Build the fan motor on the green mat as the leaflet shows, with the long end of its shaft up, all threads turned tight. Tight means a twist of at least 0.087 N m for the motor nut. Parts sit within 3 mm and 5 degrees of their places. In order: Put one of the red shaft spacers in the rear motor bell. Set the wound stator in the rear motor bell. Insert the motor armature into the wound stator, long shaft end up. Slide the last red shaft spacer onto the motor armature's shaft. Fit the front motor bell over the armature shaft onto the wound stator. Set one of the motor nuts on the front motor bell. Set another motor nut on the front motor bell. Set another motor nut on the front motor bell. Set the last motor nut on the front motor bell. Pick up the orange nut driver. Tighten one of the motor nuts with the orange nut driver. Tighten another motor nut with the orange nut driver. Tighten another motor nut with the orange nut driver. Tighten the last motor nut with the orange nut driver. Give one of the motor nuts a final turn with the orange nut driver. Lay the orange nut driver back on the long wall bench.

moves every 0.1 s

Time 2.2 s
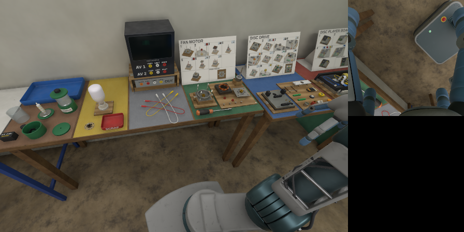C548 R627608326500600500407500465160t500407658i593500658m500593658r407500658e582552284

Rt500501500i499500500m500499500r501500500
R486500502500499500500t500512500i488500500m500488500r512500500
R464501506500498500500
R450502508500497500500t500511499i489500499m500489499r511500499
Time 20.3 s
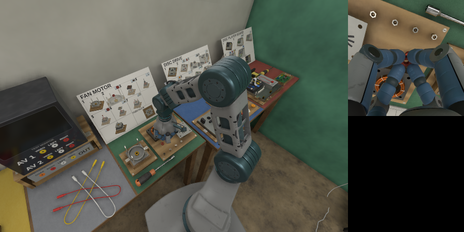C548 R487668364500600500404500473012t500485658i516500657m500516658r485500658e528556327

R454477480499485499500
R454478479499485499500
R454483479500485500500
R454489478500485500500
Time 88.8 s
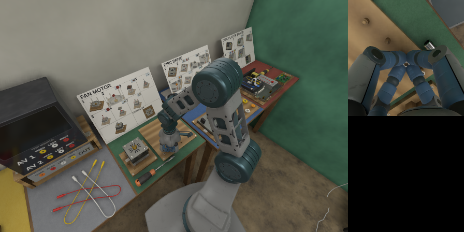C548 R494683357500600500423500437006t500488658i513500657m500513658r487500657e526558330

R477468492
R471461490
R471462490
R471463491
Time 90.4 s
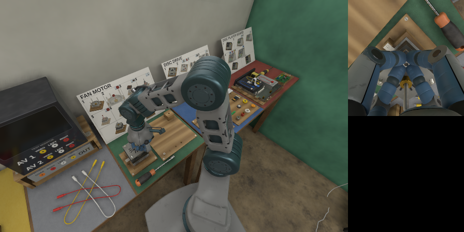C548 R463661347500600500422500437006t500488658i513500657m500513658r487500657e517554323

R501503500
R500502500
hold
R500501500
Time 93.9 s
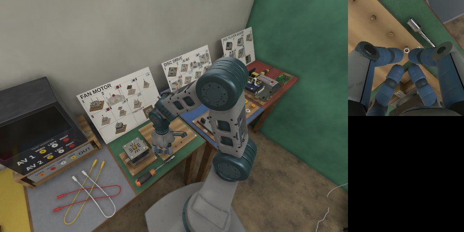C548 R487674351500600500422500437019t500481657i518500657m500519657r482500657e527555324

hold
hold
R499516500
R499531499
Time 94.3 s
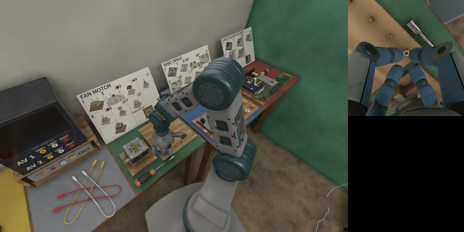C548 R486679351500600500422500437020t500481657i519500657m500519657r481500657e525556325

R500529499
R501518499
R501508500
R500503500500499500500
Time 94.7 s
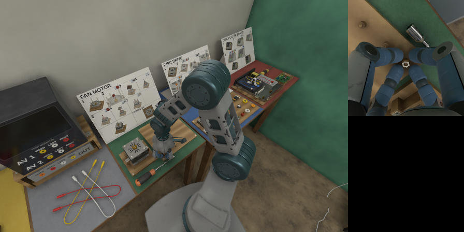C548 R487685350500600500422500437019t500481657i519500657m500519657r481500657e519559329

hold
R500501500500500500500t500504500i496500500m500496500r504500500
hold
Rt500505500i496500500m500496500r504500500
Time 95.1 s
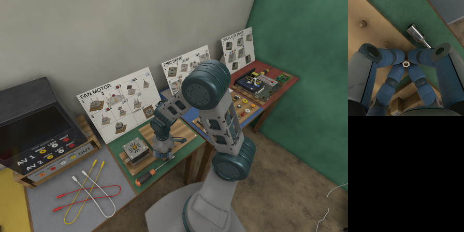C548 R487685350500600500422500437013t500484657i516500657m500517657r484500657e519559329

Rt500505500i496500500m500496500r504500500
Ri496500500m500496500r504500500
Rt500505500i496500500m500496500r504500500
Rt500501499i498500499m500499499r502500499
Rt500504498i494500497m500494497r506500497
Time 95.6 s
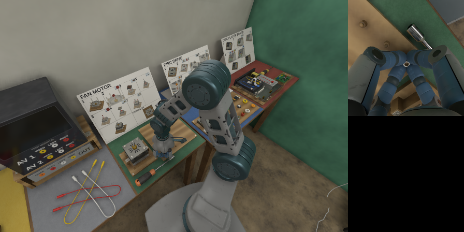C548 R487685350500600500422500437007t500488658i514500658m500514658r486500658e519559329

R500501500r506500496
R500499500
R499497500t500503498
R499493500
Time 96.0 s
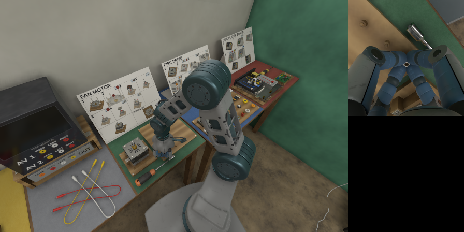C548 R486684350500600500422500437006t500488657i514500657m500514657r487500657e519559329

R500492500
R501495500
R500498500
hold
hold
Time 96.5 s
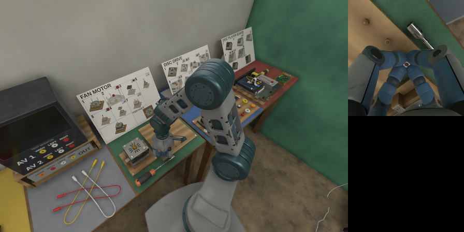C548 R487682350500600500422500437006t500488657i514500657m500514657r487500657e521558328

R494480497
R487459494
R481451492
R476454491
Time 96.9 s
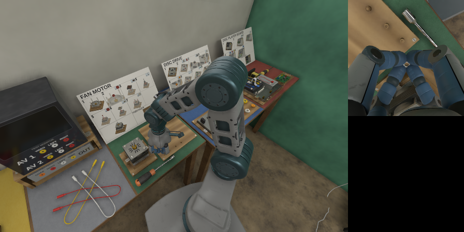C548 R482669349500600501422500437006t500488657i514500657m500514657r487500657e527554322

R471458489
R466463486
R461471484
R457479483
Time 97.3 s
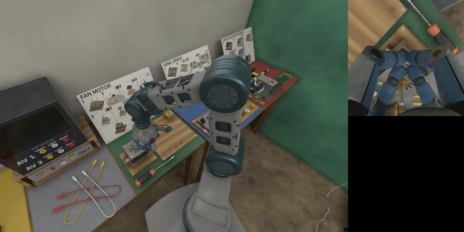C548 R468653343500600500422500437006t500488657i514500657m500514657r487500657e526552320

R456493482i494500497r504500498
R459507484
R472522489
R485530494e476510504
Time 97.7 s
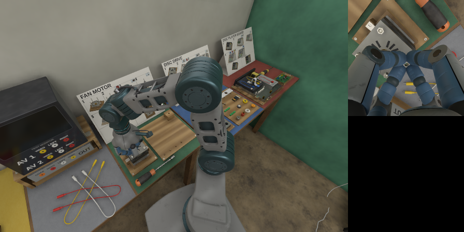C548 R452655337501600500422501437006t500488657i514500657m500514657r487500657e512554321

R495522497e488507502
Re498503501
R501501500
hold
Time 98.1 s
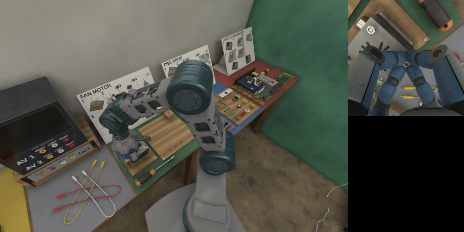C548 R450661336500600500422500437006t500488657i513500657m500514657r487500657e509556322

hold
R500501500
R501502500
R501503500
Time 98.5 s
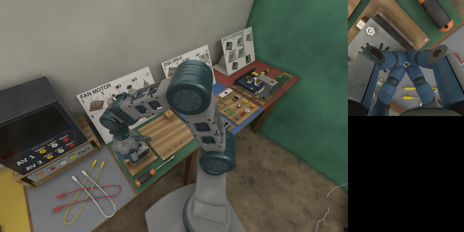C548 R451661336500600500422500437006t500488657i513500657m500514657r487500657e509556322

R500503500
hold
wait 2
Rt500501499i497500498m500497498r502500499
Rt500501500i499500500m500501500r499500500
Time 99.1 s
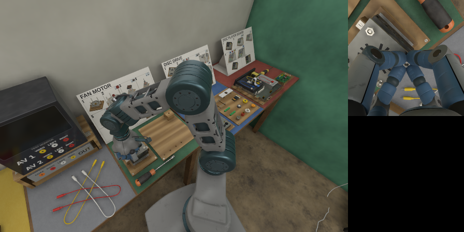C548 R450662336500600500422500437006t500488657i514500657m500514657r487500657e508556322

Rt500498500i502500500m500502500r498500500
Rt500496500i504500500m500504500r496500500
Rt500491500i508500500m500507500r493500500
Ri506500500m500506500r493500500
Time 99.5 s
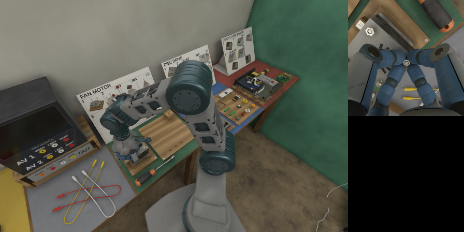C548 R450662336500600500422500437015t500484657i517500657m500517657r483500657e508556322

hold
hold
hold
hold
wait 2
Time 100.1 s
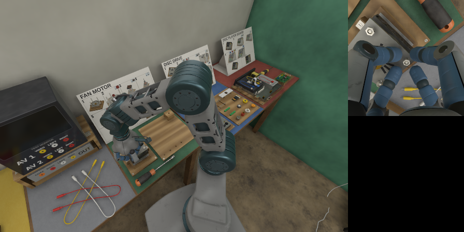C548 R450662336500600500422500437024t500479657i521500657m500522657r478500657e508556322

R500495500
R500489500
R500488500r501500500
R500493500
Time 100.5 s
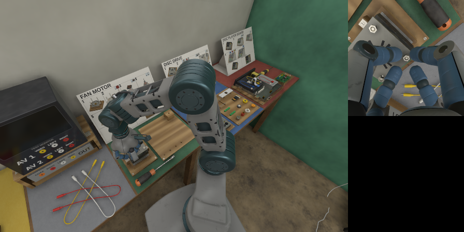C548 R450658336500600500422500437024t500479657i521500657m500522657r478500657e510555322

hold
hold
hold
R514497486t500487500i513500500m500513500r487500500
R528494471t500481500i519500500m500519500r481500500
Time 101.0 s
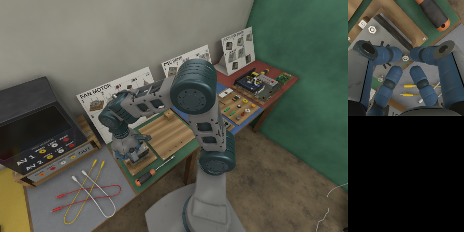C548 R453658334500600500422500437028t500476657i523500657m500523657r477500657e513554320

R536495463
R534500465500499499500t500491500r490500500
R521506478501495493500
R507509491503490488500
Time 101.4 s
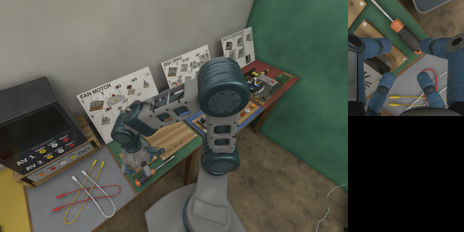C548 R465657321503600502424503435061t500460657i540500657m500540657r460500657e522551316

R498511498504488485500
R497511499504488485500
R499511499504488485500
R499511499505487485500
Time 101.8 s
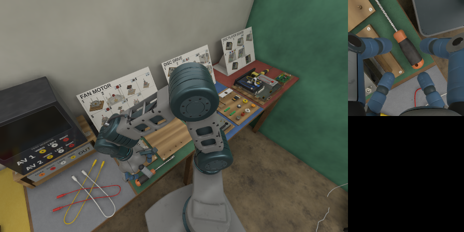C548 R465662320523597509440522423062t500460657i540500657m500540657r460500657e506554315

R499511499505487485500
R499511499505488486500
R499511499505488486500
R498511499505488486500
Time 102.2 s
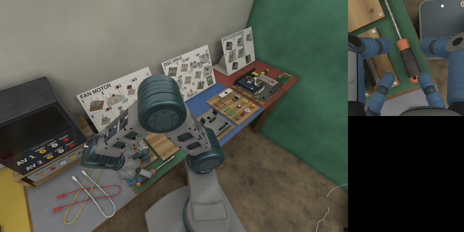C548 R465666320541589521461538416062t500460657i540500657m500540657r460500657e490559310

R499512499505488486500e467517482
R500512499504487486500
R500511499504487486500
R499511499505488486500
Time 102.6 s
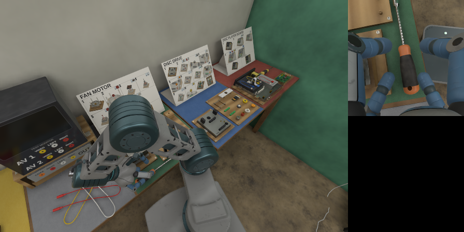C548 R465671320553577535486548413062t500460657i540500657m500540657r460500657e475566303

R499512499505488486500
R500511499505488487500
R500507499503492492500
R500502499501497497500
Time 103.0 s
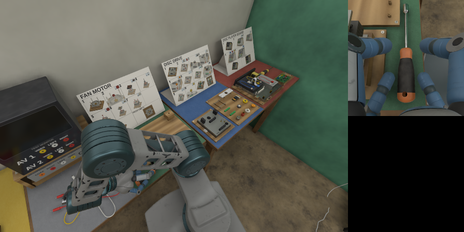C548 R465675320560564547509554416062t500460657i540500657m500540657r460500657e464574294

hold
hold
R500509500
R501517500
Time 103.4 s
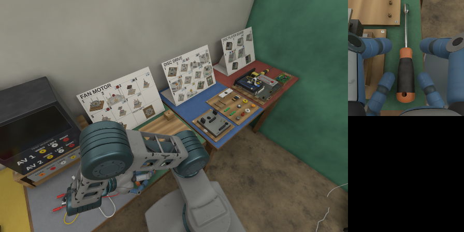C548 R465676320560564548509554416062t500460657i540500657m500540657r460500657e462575293

R501518500
R500515500t500505500i494500500m500494500r505500500
R499509500t500511500i488500500m500488500r511500500
R499504500t500511500i489500500
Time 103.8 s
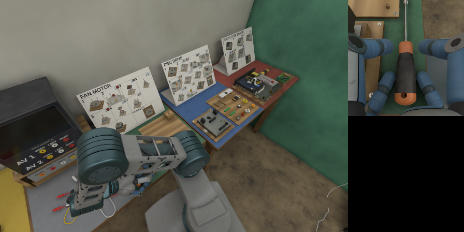C548 R465683320560564548509554416053t500464657i536500657m500536657r464500657e459579292

R499501499t500501499i496500499m500496499r504500499
R500501499t500499499i497500498m500495497r505500498
Rr505500497
hold
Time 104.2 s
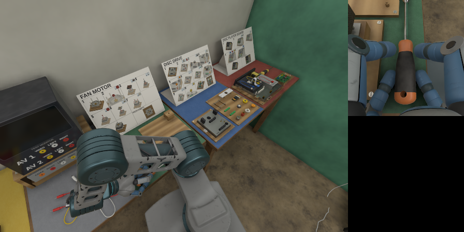C548 R465683320560564548509554416047t500467656i529500656m500534657r466500657e459579292

R499500500
hold
hold
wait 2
R500500500500499500500
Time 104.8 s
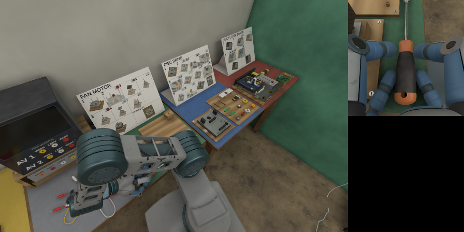C548 R465683320560564548509554416047t500467656i529500656m500534657r467500656e459579292

hold
hold
hold
R504481503498501503500
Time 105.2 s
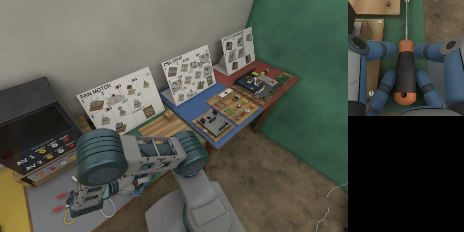C548 R465682320559565548510554416048t500467656i529500656m500534657r467500656e459579292

R509463507494501507500
R514458511491500511500
R516462513490500512500
R517467513489500513500
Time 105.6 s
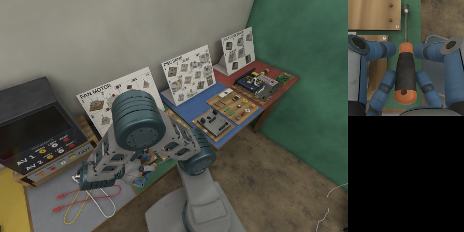C548 R470666324547580538501543410048t500467656i529500656m500534657r467500656e480562303

R520470515489500513500
R522472517489501513500
R524475519489501513500
R526477521489500513500
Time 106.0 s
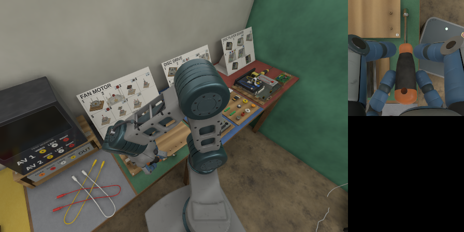C548 R480655331529593524494527404048t500467656i529500656m500534657r467500656e512551314

R529478522489500513500
R531481524489500513500
R533483526489501513500
R534486526488501513500
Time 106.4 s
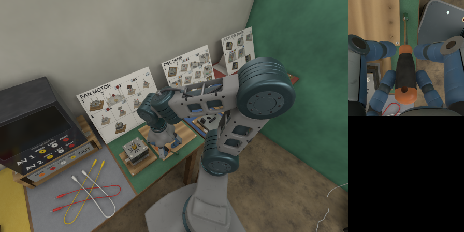C548 R493647341510599508490509401048t500467656i529500656m500534657r467500656e543550313

R532489524489500512500
R520494516494500508500
R507498506
hold
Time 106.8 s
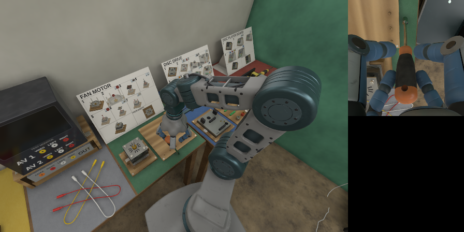C548 R499645346500600500490500401048t500467656i529500656m500534657r467500656e552550306

hold
hold
hold
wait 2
R500501500
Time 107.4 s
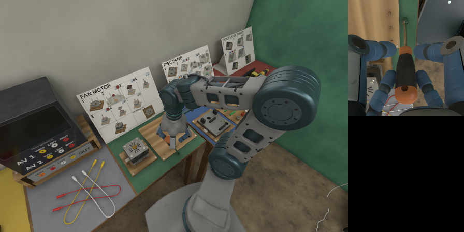C548 R499645346500600500490500401048t500467656i529500656m500534657r467500656e552550306

R501502501
R505501504
R509499507
R511498509
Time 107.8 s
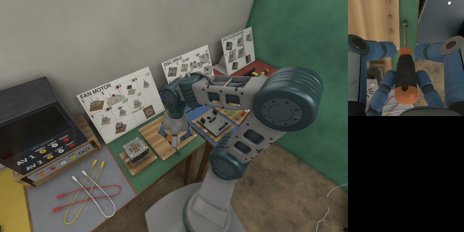C548 R502645348500600500490500401047t500467656i529500656m500534656r467500656e552550306

R511499510
R510499510
R511499510
R511500509
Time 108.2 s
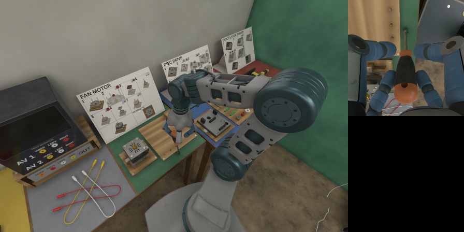C548 R506644352500600500490500401047t500467656i529500656m500534656r467500656e553550305

R511500509
R510501510
R510501509
R506501506
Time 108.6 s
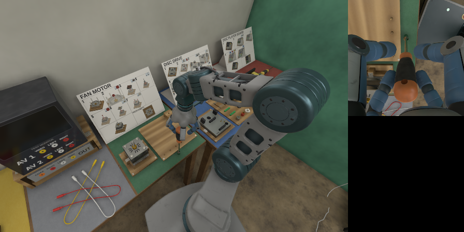C548 R510644356500600500490500401047t500467656i529500656m500534656r467500656e552550305

hold
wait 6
Rt500502499i498500499m500493498r506500498
Rt500505498i493500497m500488496r511500496
Rt500505498i492500497m500487496r512500496
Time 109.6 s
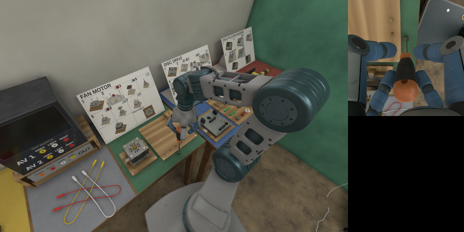C548 R510644356500600500490500401045t500469655i527500655m500533656r467500656e552550305

hold
Ri497500499
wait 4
Rt500498501i504500502m500493498r507500498
Rt500492502i512500503m500501500r499500500
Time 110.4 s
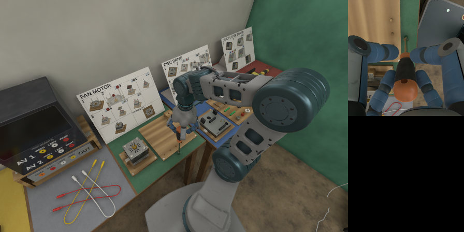C548 R510644356500600500490500401042t500472655i523500653m500533656r467500656e552550305

Rt500489503i517500504m500506501r494500501
Rm500506501r494500501
Ri509500502m500506501r494500501
R499500499m500503501r497500501
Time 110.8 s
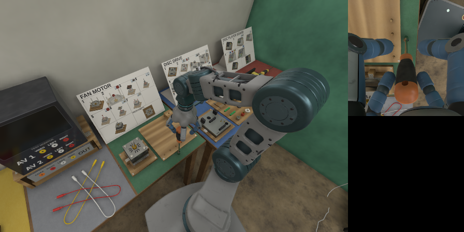C548 R510644356500600500489500401058t500462657i538500657m500539657r461500657e552550305

R495500496
R491501492t500504500i496500500m500494500r505500500
R490501492m500493500r510500500
R491500493t500505500r505500500
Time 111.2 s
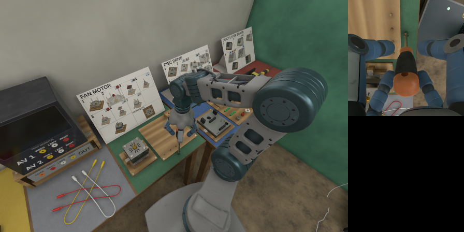C548 R507644353500600500489500401051t500465657i535500657m500535658r466500657e552550305

R495500496t500504500i496500500m500495500r505500500
Rt500504500i496500500m500495500r503500500
Rt500504500i496500500
Rt500501500i499500500m500497499r502500499
Rt500504498i494500498m500493497r508500497
